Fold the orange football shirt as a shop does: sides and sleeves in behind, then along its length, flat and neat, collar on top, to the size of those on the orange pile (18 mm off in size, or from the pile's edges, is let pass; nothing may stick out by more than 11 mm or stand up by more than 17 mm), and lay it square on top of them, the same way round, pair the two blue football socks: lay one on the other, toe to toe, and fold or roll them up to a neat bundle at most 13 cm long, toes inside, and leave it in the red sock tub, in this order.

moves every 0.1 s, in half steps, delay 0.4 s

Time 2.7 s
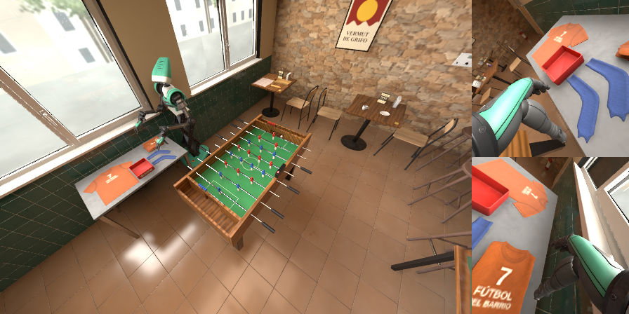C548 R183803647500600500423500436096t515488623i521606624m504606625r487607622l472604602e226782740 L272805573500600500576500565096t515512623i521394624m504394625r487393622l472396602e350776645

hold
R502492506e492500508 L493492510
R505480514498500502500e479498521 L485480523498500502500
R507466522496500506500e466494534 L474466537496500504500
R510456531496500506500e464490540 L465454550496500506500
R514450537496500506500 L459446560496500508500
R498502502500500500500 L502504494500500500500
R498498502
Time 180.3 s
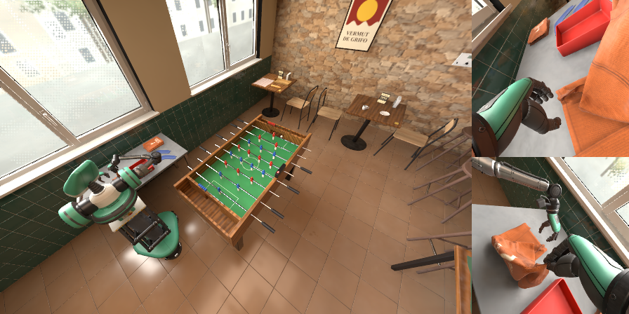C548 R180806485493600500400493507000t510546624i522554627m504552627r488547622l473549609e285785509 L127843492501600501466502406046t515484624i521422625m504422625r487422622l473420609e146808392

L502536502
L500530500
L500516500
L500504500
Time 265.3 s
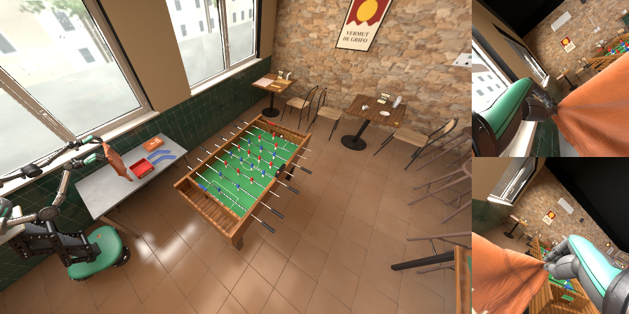C548 R206741470547577544556436552000t516541624i523553627m503548626r487547621l472549609e164752356 L146752542546577543443563447000t515462626i522448626m509447626r487453621l472451609e050747450

R481522485 L481522483
R481524485498500502500 L481522483498500502500
R479526483 L481524483
R479526481498500502500 L479526481
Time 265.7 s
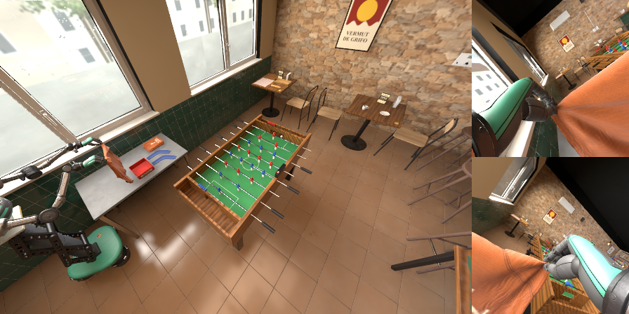C548 R203745467546578542557437553000t516541624i523553627m503548626r487547621l472549609e163755354 L143757539546578542442562447000t515462626i522448626m509447626r487453621l472451609e046752449

R477526481 L477528479498500502500
R477528481498500504500 L477526481
R477528481 L477528479498500502500
R475530481498502502500 L475530479498502504500
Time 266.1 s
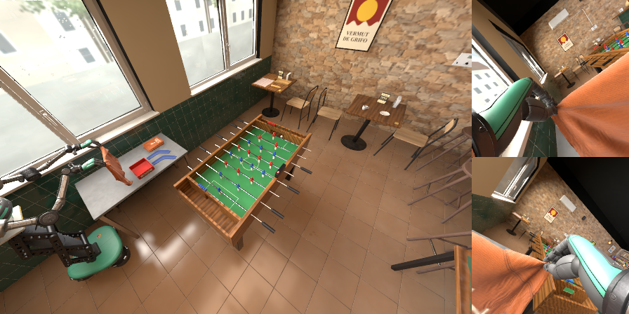C548 R199750464546579542558438553000t516541624i523553627m503548626r487547621l472549609e162758351 L139762536545579542442561446000t515462626i522448626m509447626r487453621l472451609e042755447

R473530479498502502500 L475530479
R473532479498500502500 L475530477498500502500
R473532477498500504500 L473532477498500502500
R473534477496500504500e495514476 L471532477498500504500
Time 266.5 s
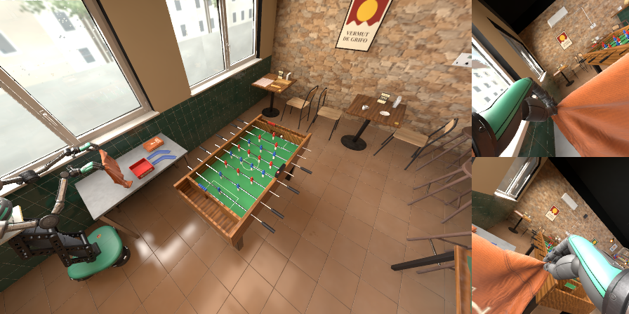C548 R194756460544580541559440554000t516541624i523553627m503548626r487547621l472549609e161763347 L134768531544580541441560446000t515462626i522448626m509447626r487453621l472451609e036760444

R471534477 L471532475496500504500
R471534477498500502500 L471534475
R469534474498500504500 L469534476498500502500
R469534474496500504500 L469534474498502504500
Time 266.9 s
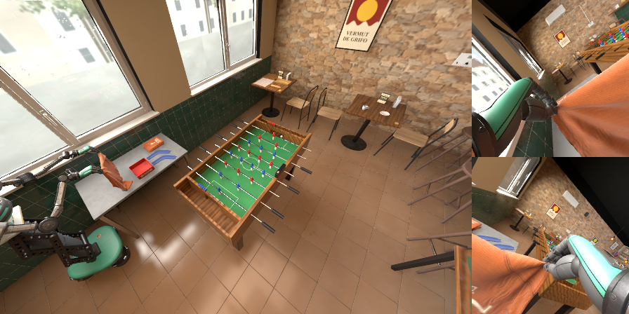C548 R188764454543582539561442555000t516541624i523553627m503548626r487547621l472549609e158768341 L127776526542582539440558445000t515462626i522448626m509447626r487453621l472451609e028765440

R469536474496500504500 L469534472496502504500
R469536474496500504500 L469536474496500504500
R467536474 L469536474
R467538474498500504500 L469536472498500504500
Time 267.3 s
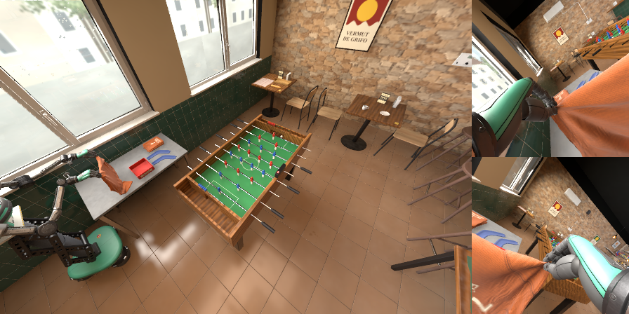C548 R182771450541583538561444556000t516541624i523553627m503548626r487547621l472549609e157771337 L122782522541583538439556444000t515462626i522448626m509447626r487453621l472451609e023768437

R467538472496500504500e491512474 L467536472496500504500
R467536472496500504500e491510474 L467536472496500504500
R469536474e487510475 L469538472
R467538474498500504500e485512475 L469538472498500504500
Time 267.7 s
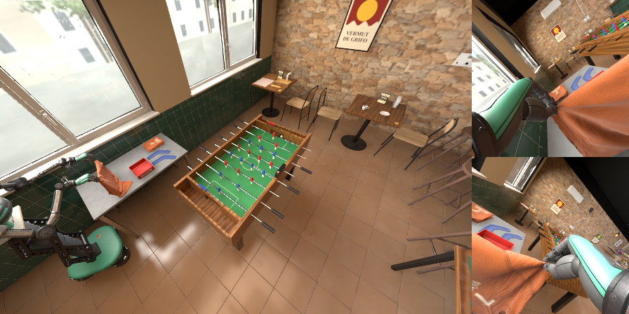C548 R174780443539585536563447557000t516541624i523553627m503548626r487547621l472549609e153776330 L114791515539585536437552442000t515462626i522448626m509447626r487453621l472451609e014771431

R467540472496500504500e485512475 L467538472
R467540472e485510475 L467538472498500504500
R467538474498500502500 L467536474496500504500
R467538474498500504500 L467536474
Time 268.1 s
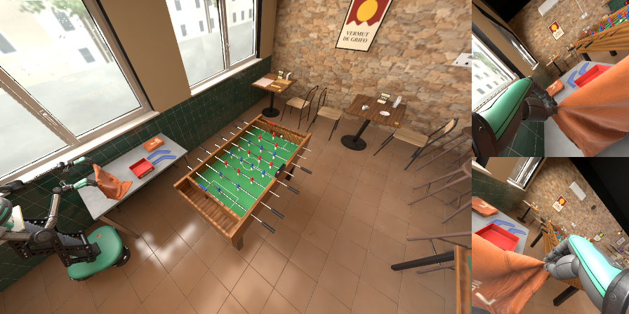C548 R167788437537587534564450558000t516541624i523553627m503548626r487547621l472549609e150778324 L107800509537587534436550441000t515462626i522448626m509447626r487453621l472451609e007772426

R467538472496500504500 L467538472498502502500
R467538472 L467538472498502504500
R469538474498500502500 L469536474496500504500
R469538474498500502500 L469536474
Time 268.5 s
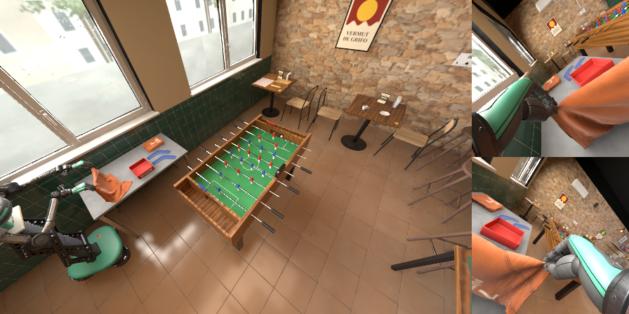C548 R160796432535588532565453559000t516541624i523553627m503548626r487547621l472549609e147780319 L100808504535588532435547440000t515462626i522448626m509448626r487453621l472451609e001772421

R467536474496500504500 L469536472498500502500
R467536474 L469536472498500504500
R469536474498500502500e491502480 L469536474498500504500
R469536474498500502500e493502482 L469536474
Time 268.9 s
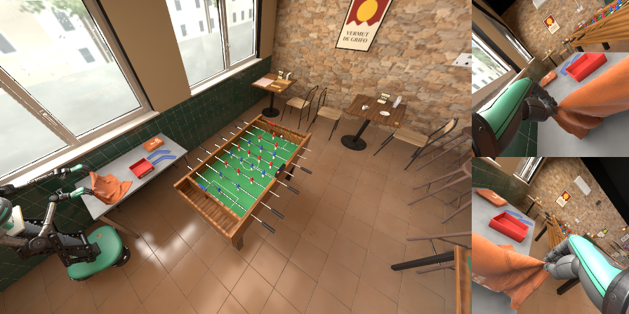C548 R153805426533589530566455560000t516541624i523553627m503548626r487547621l472549609e144782313 L093816498533589530434545439000t515462626i522448626m509448626r487453621l472451609e000772416

R471534475498500504500 L469534476498500502500
R469538472496500504500 L469534474496500504500
R469536474 L469532476
R467536474498500502500 L471532477498500502500
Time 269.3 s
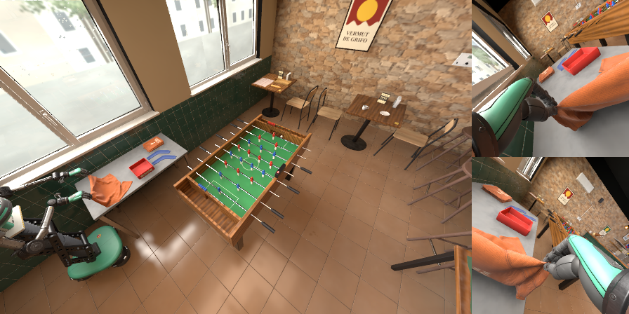C548 R147812420532590529567457561000t516541624i523553627m503548626r487547621l472549609e141782309 L086824492531590529433543439000t515462626i522448626m509448626r487453621l472451609e000771411

R469534474498500502500 L471532477498500502500
R471534477498500502500 L473530477498500502500
R473532479498500502500 L473528479498500502500
R475528479498500502500 L473528479498500502500
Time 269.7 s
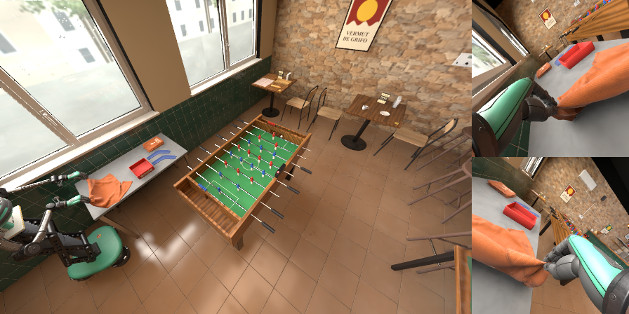C548 R140820415530591527568459562000t516541624i523553627m503548626r487547621l472549609e138783305 L080831487530592527433540438000t515462626i522448626m509448626r487453621l472451609e000770407

R477522481498500502500 L473528479498500504500
R477520481498500504500 L475526479
R481516485496498504500e500498494 L477524481498498502500
R483514487494496506500 L477524481498494502500
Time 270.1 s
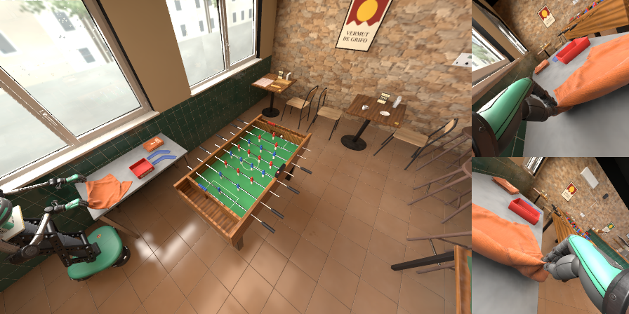C548 R134827410529592526568461562000t516541624i523553627m503548626r487547621l472549609e135784302 L074838482528592526432538437000t515462626i522448626m509448626r487453621l472451609e000769404

R483512489494496506500 L479522481500494502500
R483510489496496506500 L479522481500494502500
R482508493496496506500 L479520485498494502500
R484508495496498506500 L481518485498494502500
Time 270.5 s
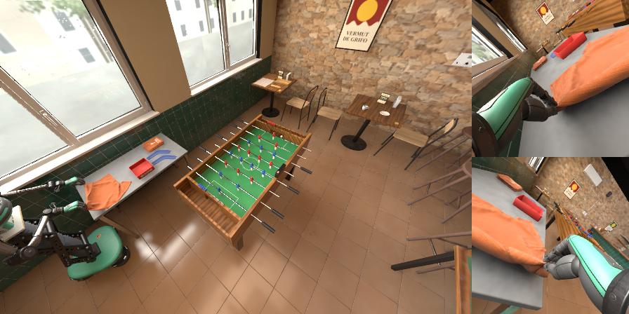C548 R130831406527593524568464564000t516541624i523553627m503548626r487547621l472549609e134783300 L069843478527593525432537436000t515462626i522448626m509448626r487453621l472451609e000769401

R484506495496498506500 L483516485
R488506495496496504500 L483516485500496500500
R488504497496496504500 L485514487500496500500
R490504497496498504500 L487514487498496502500
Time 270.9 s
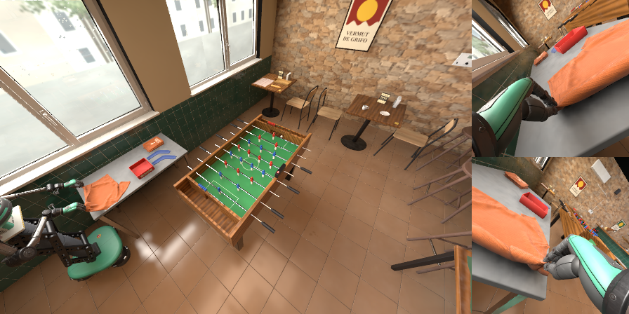C548 R126833404521595521568470567000t516541624i523553627m503548626r487547621l472549609e133783299 L064848474524594525435535432000t515462626i522448626m509448626r487453621l472451609e000770393

R490502497 L489512489498496502500
R492502498498498502500 L488510491
R496500500498498502500 L492504496500498500500
hold
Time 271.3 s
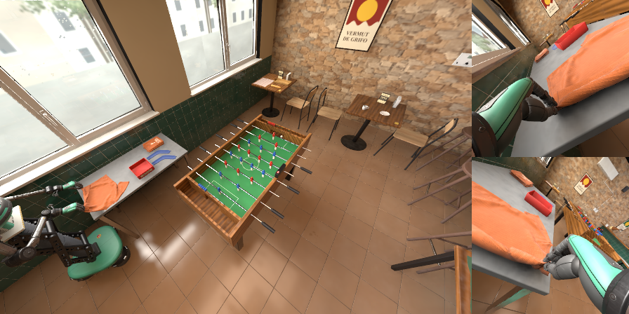C548 R123834404518596519567474569000t516541624i523553627m503548626r487547621l472549609e133783299 L061851471524594526437535431000t515462626i522448626m509448626r487453621l472451609e000771390

L500500500
R500500500
hold
hold
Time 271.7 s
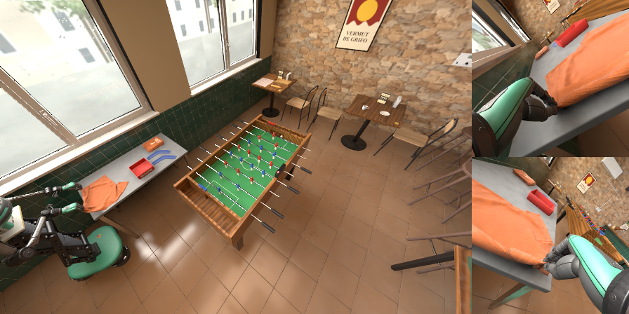C548 R122835403517597518567476570000t516541624i523553627m503548626r487547621l472549609e132783299 L059853469523594525438534429000t515462626i522448626m509448626r487453621l472451609e000771387

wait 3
R504496504
R508492508
R511490511500498500500
R513490513498498502500 L500498498
R513490517498498502500 L500498498500498500500
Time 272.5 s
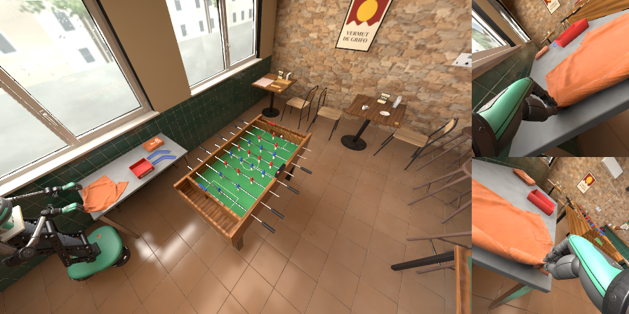C548 R122834403517597518567476570000t516541624i523553627m503548626r487547621l472549609e132784299 L059853470523594525438534429000t515462626i522448626m509448626r487453621l472451609e000771387

R515488519500496502500
R517490519 L498498500
R519492521498496500500 L498498498502498500500
R519496525498496500500
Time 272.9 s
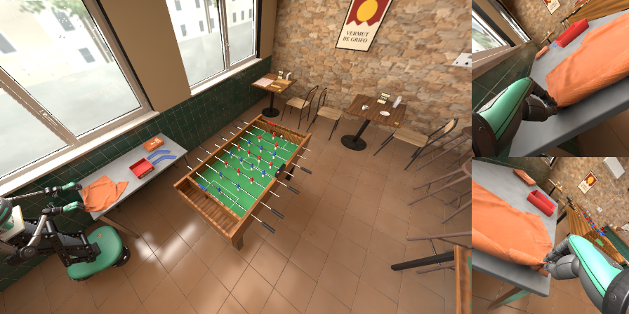C548 R124832406516597517566477571000t516541624i523553627m503548626r487547621l472549609e133784301 L059853469522594525438534429000t515462626i522448626m509448626r487453621l472451609e000771387

R521498527500496502500e517498523
R521500529500496502500 L498498500500498498500
R523500529498496502500
R520498531498496502500 L498498498502498498500
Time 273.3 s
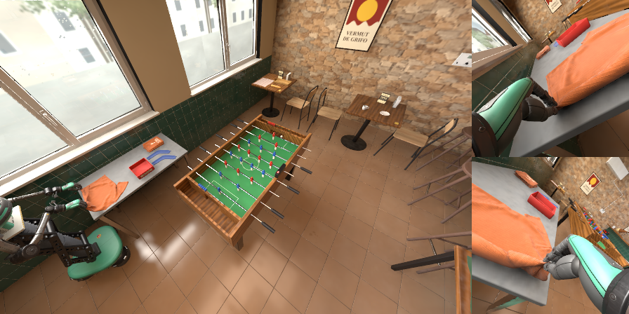C548 R128831411515597517564478573000t516541624i523553627m503548626r487547621l472549609e136784304 L059852469522594526439534429000t515462626i522448626m509448626r487453621l472451609e000772385

R520498531500494500500
R522502531500494500500 L498500498
R522506531498496502500 L498500498502498500500
R520510531498496502500
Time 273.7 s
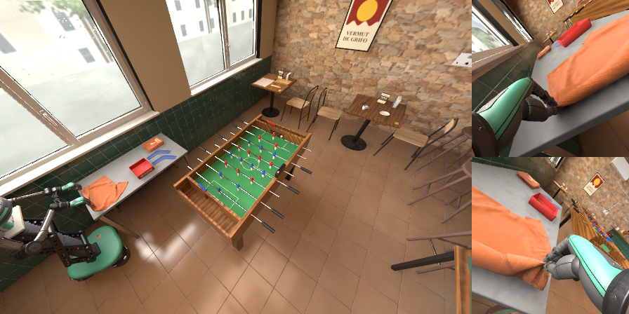C548 R133831417513598516562479576000t516541624i523553627m503548626r487547621l472549609e138783309 L059852469523593527440536428000t515462626i522448626m509448626r487453621l472451609e000772384

R518514531498496502500
R521518529498496502500 L500500500500498498500
R519520529498496502500 L498502498
R517520527498496502500 L498502498502498498500
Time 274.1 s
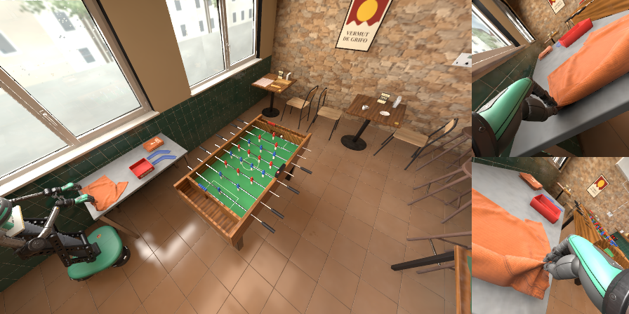C548 R137833424512598515559480578000t516541624i523553627m503548626r487547621l472549609e140783315 L058852469523593529441537428000t515462626i522448626m509448626r487453621l472451609e000772382

R517520525498496502500
R515522523500496502500e509496524 L498502498
R513522521500496502500 L498502498502498500500
R511524519
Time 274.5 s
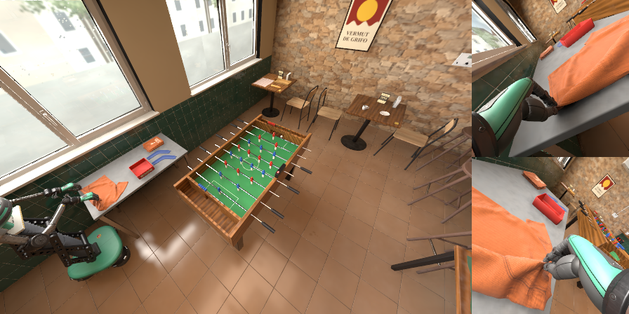C548 R141837430510598514557483580000t516541624i523553627m503548626r487547621l472549609e141783321 L058852468524593530443538427000t515462626i522448626m509448626r487453621l472451609e000773381

R509524516500498500500
R507524512498498500500 L498500500500498498500
R506520508 L498500498502498498500
R504518506 L498500498502498498500
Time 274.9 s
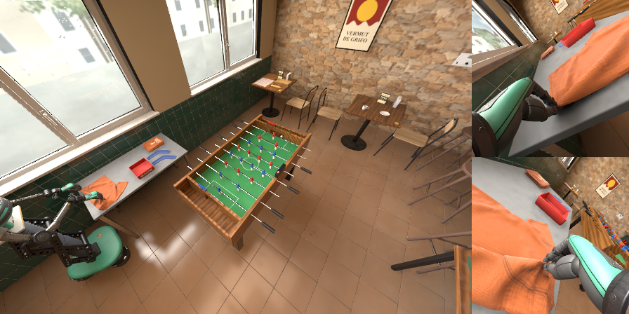C548 R144842435509599513555484582000t516541624i523553627m503548626r487547621l472549609e142782326 L058853468523592531443539427000t515462626i522448626m509448626r487453621l472451609e000773380

R504520506500500502500
R504518504498500502500 L500502500500498500500
R504512504
R502506502 L500500500
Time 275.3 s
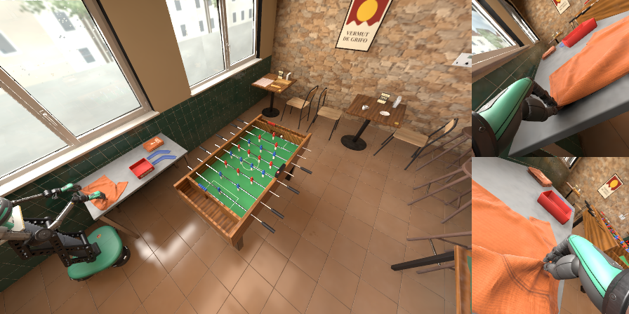C548 R145846437509599512554485583000t516541624i523553627m503548626r487547621l472549609e141782328 L058853468524592532444540427000t515462626i522448626m509447626r487453621l472451609e000773379

R500502500
hold
hold
hold
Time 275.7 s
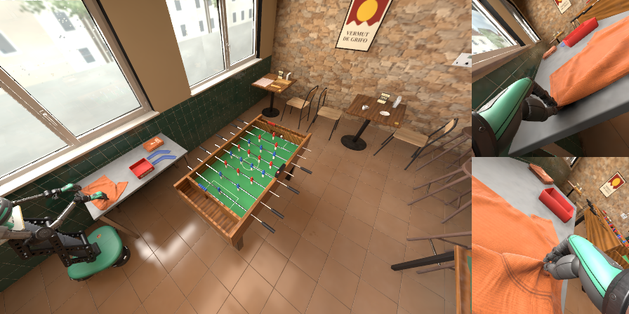C548 R146850438508599511555486583000t516541624i523553627m503548626r487547621l472549609e140782331 L058853468524592532445540427000t515462626i522448626m509447626r487453621l472451609e000774378

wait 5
R502494502504500498500 L500498500502500498500
R504490504508500496500
R504490506510500493500 L500498498
R504490504512500491500 L500496498502498500500
R502490504515500489500i495472486
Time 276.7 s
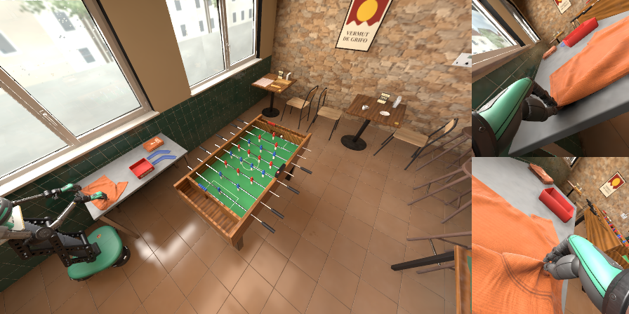C548 R146849438508599513555485582000t516541624i523553627m503548626r487547621l472549609e140782330 L058853468524591533445541427000t515462626i522448626m509447626r487453621l472451609e000774378

R502494502519500489500 L500498498502500498500
R500502498519500487500 L498500498502500498500
R498508496519500487500 L498502498500498500500
R494514494519500487500e485506489 L496504498500496500500
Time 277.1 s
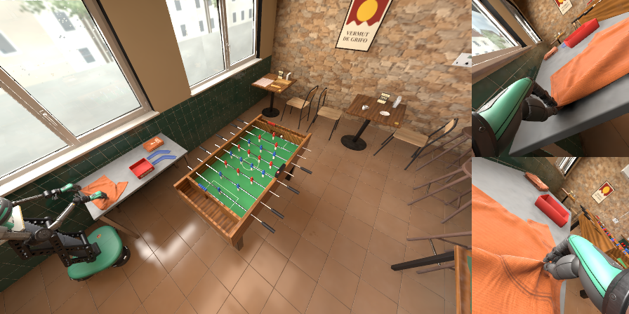C548 R147847440515597522553474581000t516541624i523553627m503548626r487547621l472549609e139783328 L058853468524591534446542427000t515462626i522448626m509447626r487453621l472451609e000774377

R492520492517500489500 L496504496
R491520490 L496506494500498500500
R490516492 L496506494498498500500
R492514492498500502500 L496504496498498502500
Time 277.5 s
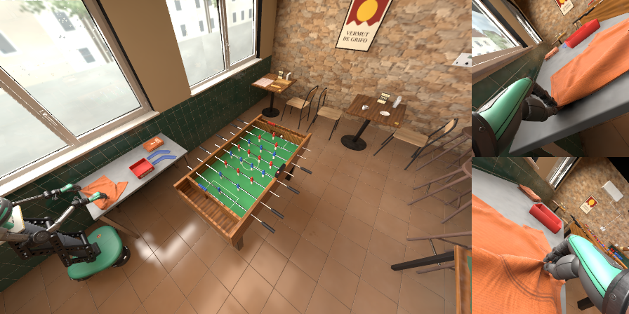C548 R147848440523591535550458576000t516541624i523553627m503548626r487547621l472549609e136784325 L057853467525590535447543426000t515462626i522448626m509447626r487453621l472451609e000774376

R492512492 L496504496
R494510492498500502500 L496504496
R494508494 L496502496500498500500
R496504496498500500500 L498500498
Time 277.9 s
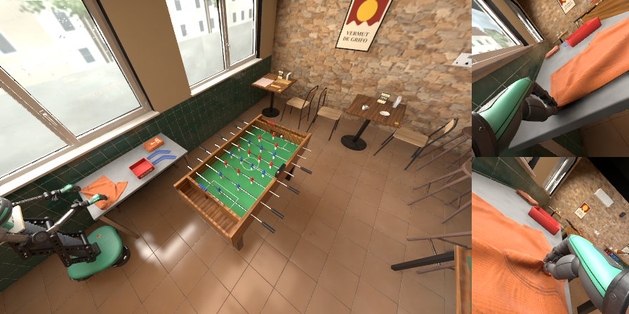C548 R145852438525589538549455574000t516541624i523553627m503548626r487547621l472549609e134785324 L057854466524591534448542425000t515462626i522448626m509447626r487453621l472451609e000774374

L500500498
hold
R500500500
hold
